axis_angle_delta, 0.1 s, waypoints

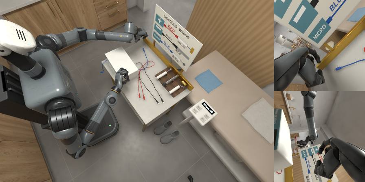R 466 -33 1015, 91 20 -36, 13 70 70, 9, tips 18 28 107, 26 65 109, 6 44 75, -13 40 67. L 732 266 942, 5 21 -98, -99 -9 -7, 10, tips 18 -28 107, 26 -65 109, 6 -44 75, -13 -40 67. Base. Camera 293 -487 1827, 19 35 -92, 88 -47 0

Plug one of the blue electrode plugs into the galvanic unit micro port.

right position: -1.2 1.8 -1.4; rotation: 0.70 0.71 0.12 13.5; gripper: 1.0; thumb: 0.0 0.0 0.0; index: 0.0 0.0 0.0; middle: 0.0 0.0 0.0; ring: 0.0 0.0 0.0
left position: 0.0 0.0 0.0; gripper: 1.1; thumb: 0.0 0.0 0.0; index: 0.0 0.0 0.0; middle: 0.0 0.0 0.0; ring: 0.0 0.0 0.0
base: 0.0 0.0 0.0
